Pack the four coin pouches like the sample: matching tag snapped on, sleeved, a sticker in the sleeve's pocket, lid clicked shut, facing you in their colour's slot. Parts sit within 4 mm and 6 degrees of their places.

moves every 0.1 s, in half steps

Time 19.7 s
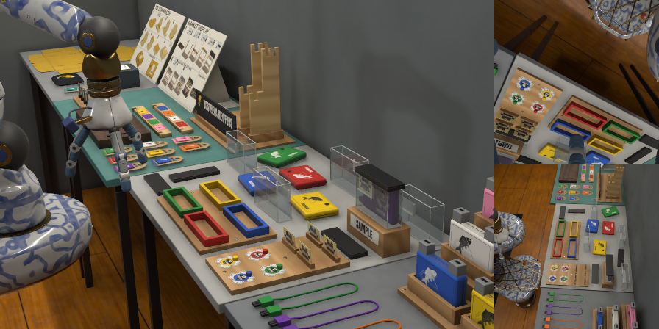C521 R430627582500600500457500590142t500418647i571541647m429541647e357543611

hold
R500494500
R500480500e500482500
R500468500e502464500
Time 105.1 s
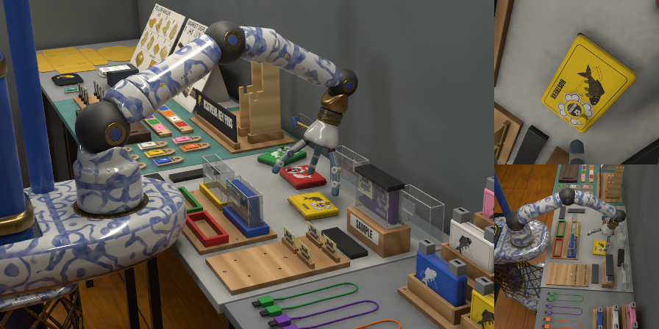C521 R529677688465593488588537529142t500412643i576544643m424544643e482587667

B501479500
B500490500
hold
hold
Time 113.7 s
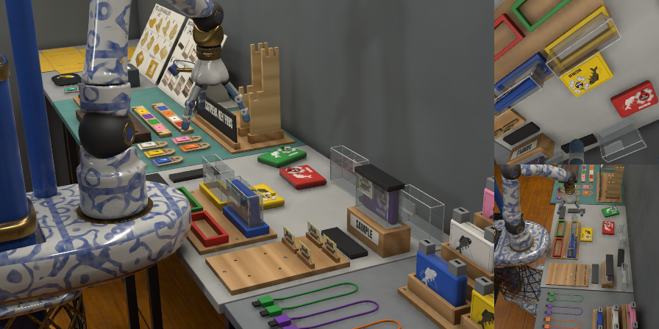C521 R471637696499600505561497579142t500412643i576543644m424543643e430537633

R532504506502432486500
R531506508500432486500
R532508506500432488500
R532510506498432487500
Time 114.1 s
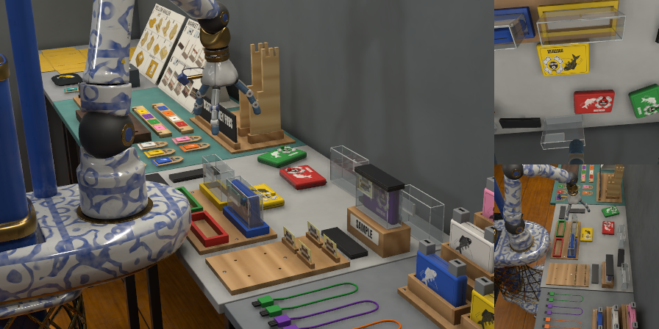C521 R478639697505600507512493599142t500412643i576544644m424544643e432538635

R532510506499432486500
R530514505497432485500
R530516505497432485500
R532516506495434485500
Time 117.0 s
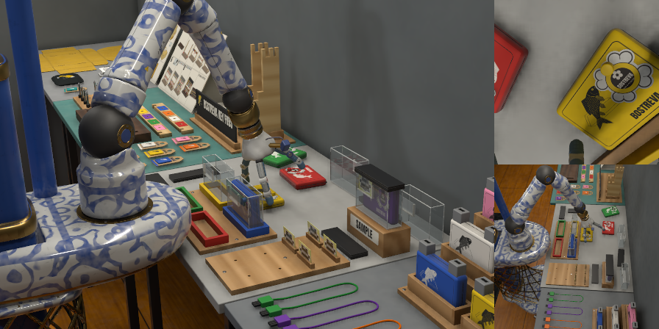C521 R506685702531594513413534464142t500412643i576544644m424544643e455558663

R500512500
R500506500
R500502500
hold
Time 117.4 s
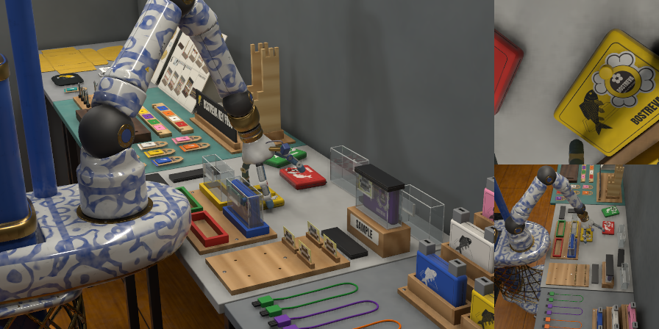C521 R506687702532594513413534464142t500412643i576544644m424544643e455559664

hold
R498502500t500505503i497499502m501500501
Rt500510503i492496503m505497503
R500502500t500513503i488494503m510495504
R500502500i490494501m510494502
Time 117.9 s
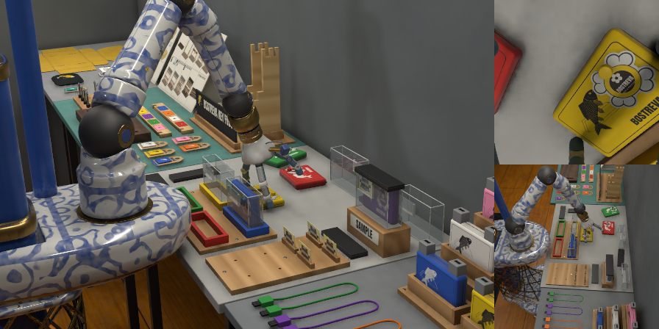C521 R506687702532594513413534464142t500421646i569540646m428541646e455559665

R500502500t500504500i491494500m509495501
R500502500i500501500m500500501
R500502500t500503500i501502501
R500502500t500508500
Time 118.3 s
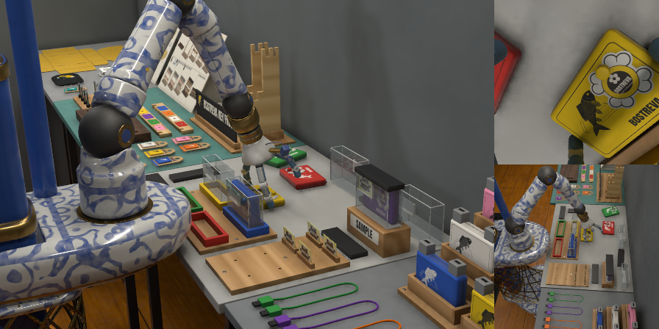C521 R506688702532594513413534464138t500426647i567538646m430539646e455560665

R500504500t500510500
Rt500498501i494497502m505498502
R500502500
Ri493497501m506498501
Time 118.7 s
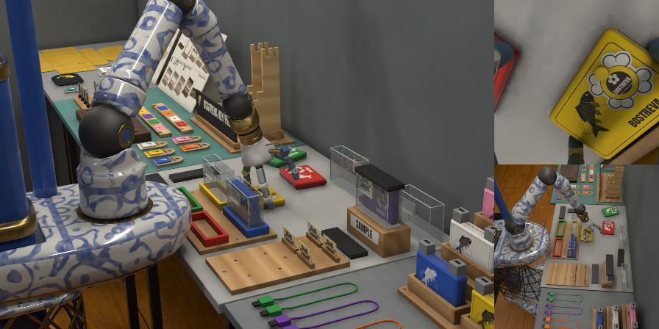C521 R506689702531594513413534464136t500429648i567538647m430539647e455560666

R500492500t500499500
R502478500
R500460498
R500444498
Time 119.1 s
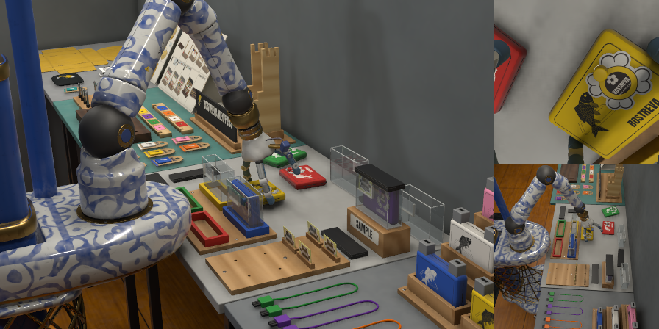C521 R506684702532594513413534464135t500428648i566536646m431538646e454557662

R500428500e484460452
R500416500502502500500e479460449
R502420500506512503500
R502434500509524506500
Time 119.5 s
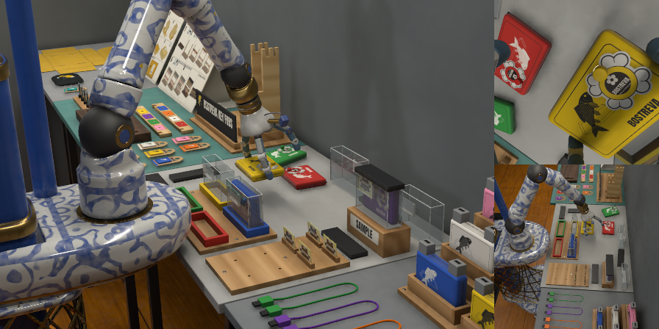C521 R506667702532594514412534468134t500428648i565536646m432538647e450548651

R504450503511536506500
R506460503515544509500
R506470503519552509500
R508476501522560512500
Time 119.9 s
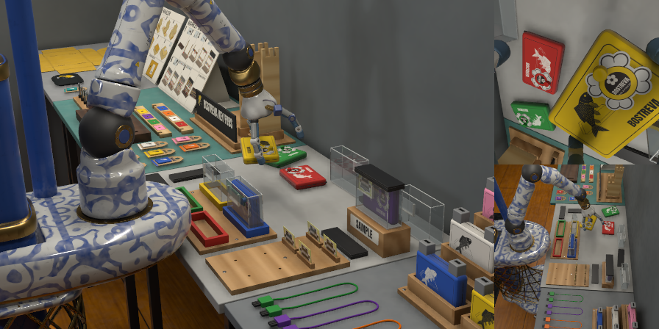C521 R507658703530594515405531497134t500428648i565536646m432538647e447545647

R508482503522564512500
R508486503522566514500
R508492503522566514500
R508494501522568514500
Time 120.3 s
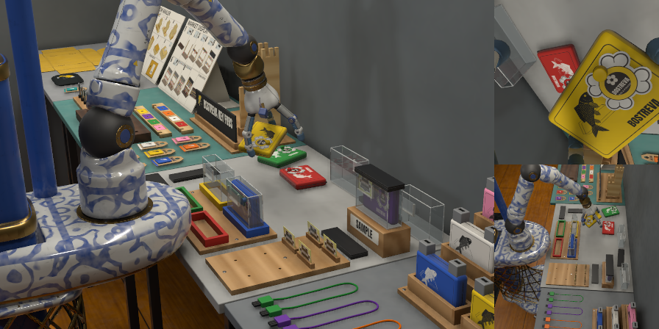C521 R509654703528594516417516554134t500428648i565536646m432538647e446545647

R506498503522568514500
R506500501522566514500
R508502501522566514500e494504513
R508504501522568516500
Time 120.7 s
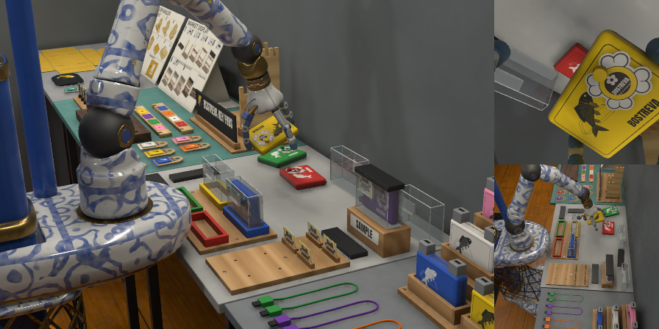C521 R510654704527595518455495589134t500428648i565536646m432538647e445546649

R508504503522566516500
R508506503520566516500
R508508501520568516500
R506508503520566516500
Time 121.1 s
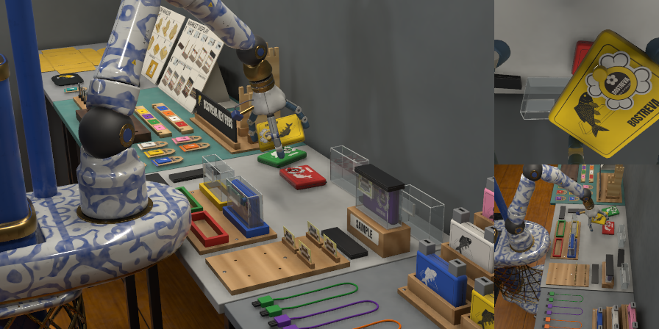C521 R512656705525595520508478597134t500428648i565536646m432538647e445547652

R506508503519566518500
R508510501519568518500
R508510503519568518500
R506510503519566518500
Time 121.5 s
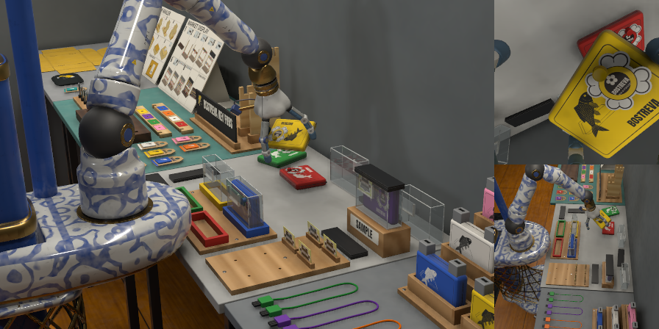C521 R513658705523595522558469575134t500428648i565536647m432538647e446549656

R506512501519566518500
R508514501517568517500e498512522
R508514501517568519500e498514524
R506514503517566519500
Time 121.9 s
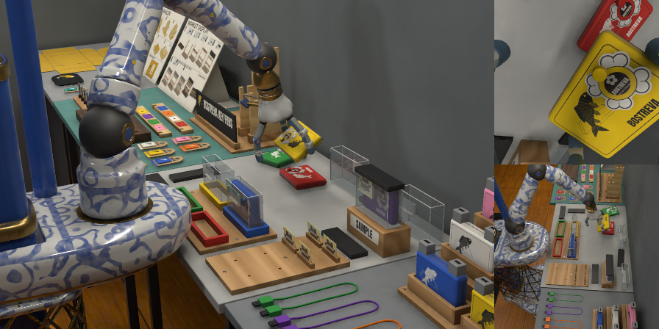C521 R515661706521595523591473531133t500428648i565536647m432538647e446552660

R508514501517566519500
R508514501517566519500
R508514503517568519500
R506514503515562519500
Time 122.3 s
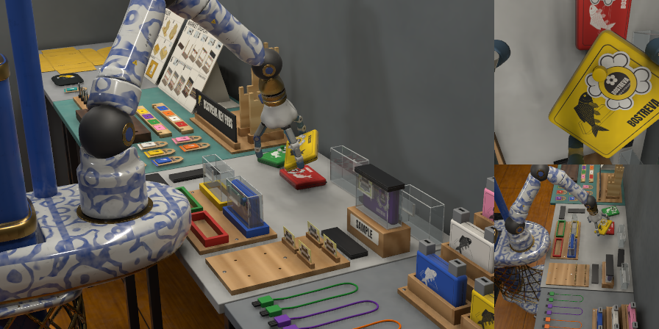C521 R516664707519595525598485484133t500428648i565536647m432538647e447555664

R504510501508536512500
R500502500504512503500
hold
hold
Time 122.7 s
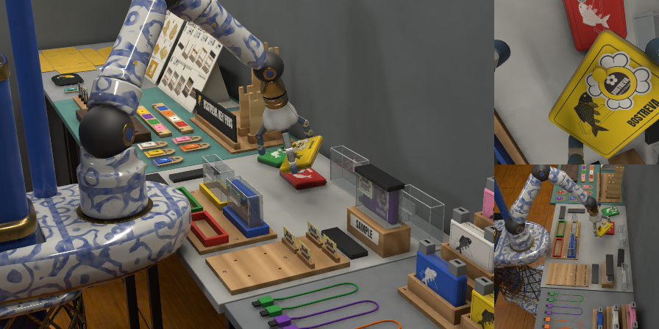C521 R517666707518595527592493461133t500428648i565536647m432538647e447556665

R500500500
R500500500500500500500
R502506500505522507500
R506514501511550516500
R508518501515566521500
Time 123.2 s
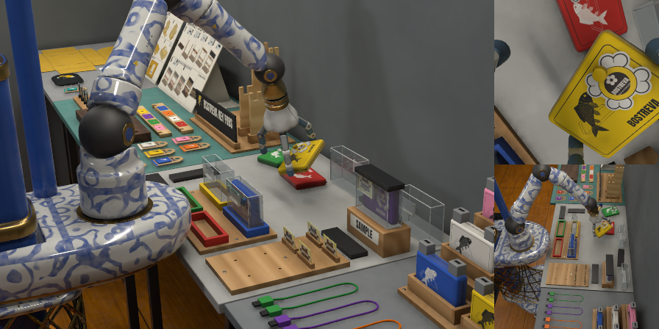C521 R517667707518595527586498449133t500428648i565536647m432538647e448557666

R508518501514568523500e500522524
R506518503514568523500
R508518503512568522500
R508520501512566522500
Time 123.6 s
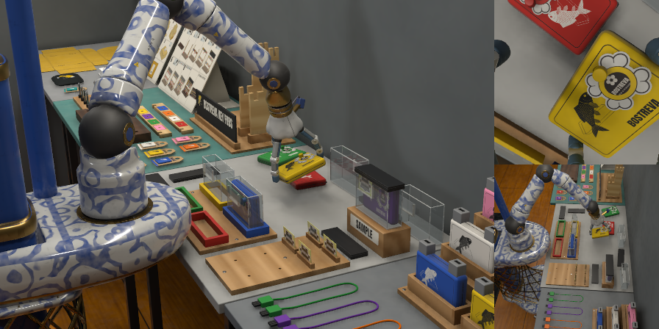C521 R519671708515595529542520411133t500428648i565536647m432538647e448562671

R506520501514566523500
R506520501513564521500
R506518501511558520500
R506516503509550518500
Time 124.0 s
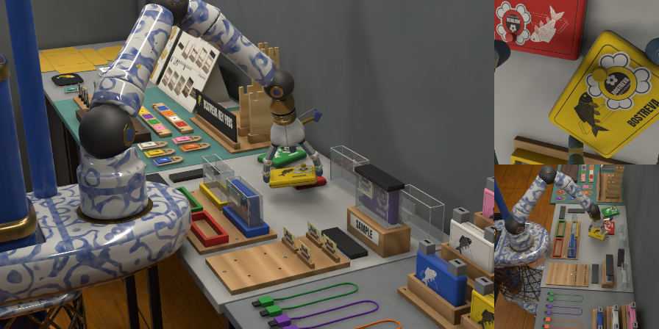C521 R520676708513594531491532406133t500428648i565536647m432538647e450566674

R506514501508540514500
R504514501505530509500
R502518500503520507500
R500528500501510504500e508520512
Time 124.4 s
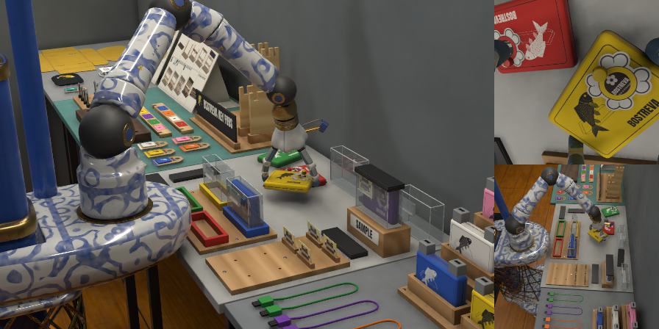C521 R521680709513594532466534413133t500428648i565536647m432538647e452569676

R500540498e512524512
R500540500e514522511
R500530500e511514506
R498516498e508508503
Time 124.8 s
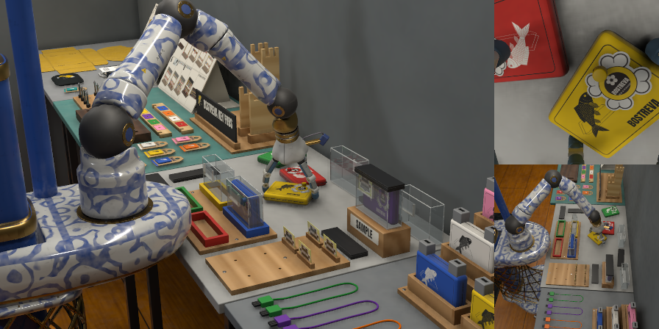C521 R521688709513594531464534413133t500428648i565536647m432538647e455574678

hold
R500500500
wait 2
R500498500
Rt500497500i499500501m502500501
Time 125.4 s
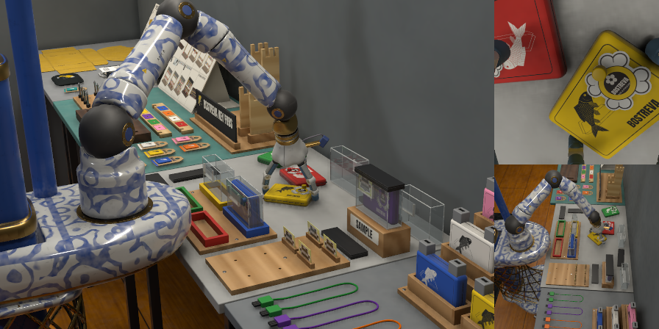C521 R521689709513594531464534413133t500428648i565536647m432538647e455574679

R500498500t500492499i504504500m498503500
Rt500488497i509506498m494505498
Rt500490497i508506498m494504498
hold
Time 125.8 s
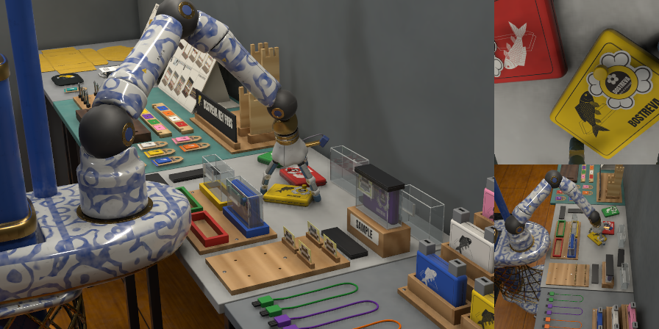C521 R521688709513594531464534413142t500415645i573542645m427542645e455574679

Rm498501499
hold
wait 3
R500478500500496500500t500498499i502501499m498501499
R500460500496490497500
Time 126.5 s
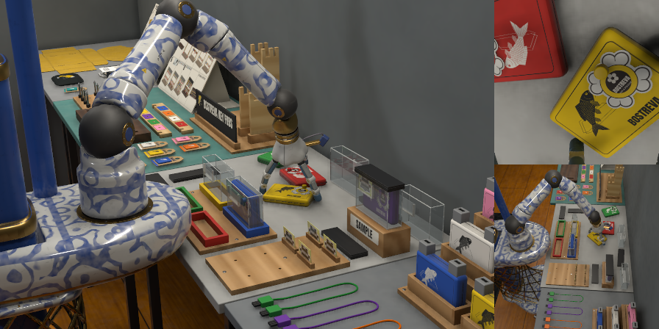C521 R521688709513594531465534413142t500414644i574543645m426543645e454573678

R498460498491474494500
R498468498485458491500i501500499
R500476498481446491500
R499482496479438490500
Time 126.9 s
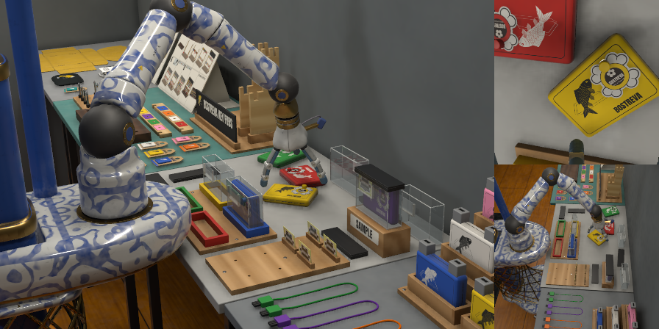C521 R521679708510596525495526404142t500412643i576544644m424544644e451570677

R499486496481436493500e497506506
R499490496481436495500
R497492495481434495500
R496492497482434497500
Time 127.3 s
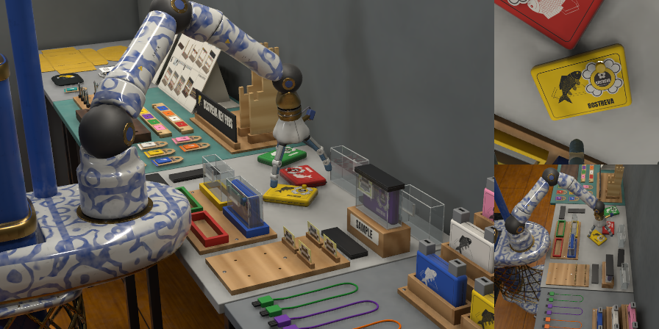C521 R520677707506599514545510411142t500412643i576544643m424544644e451571678

R499494496484436499500
R501496496484436501500
R498496498485436503500
R499496496485434503500
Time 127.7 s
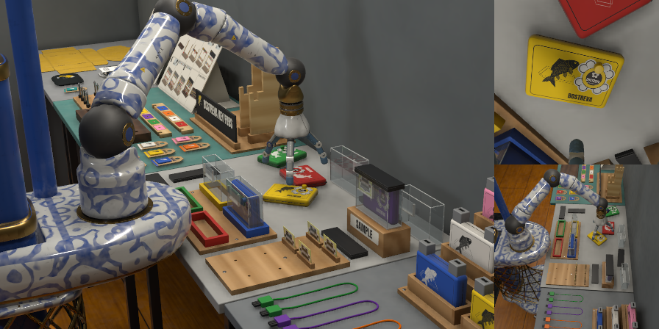C521 R520676706501600503582501443142t500412643i576544643m424544644e454572678

R499498496487434506500
R499500496486434508500e511516504
R499500496488434510500
R498498498488436512500
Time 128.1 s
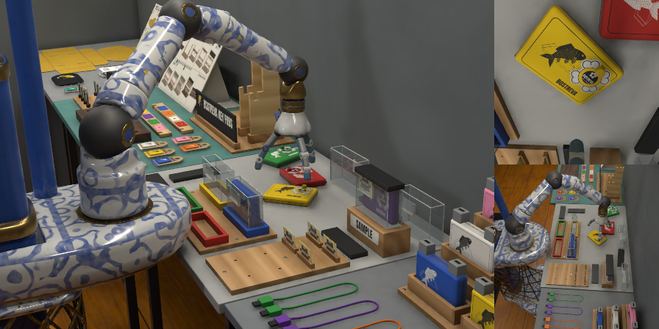C521 R519676704497600492600503492142t500412643i576544643m424544644e457575678

R499500496489436514500
R497502495489436514500
R499500496491436517500
R498502498491434519500
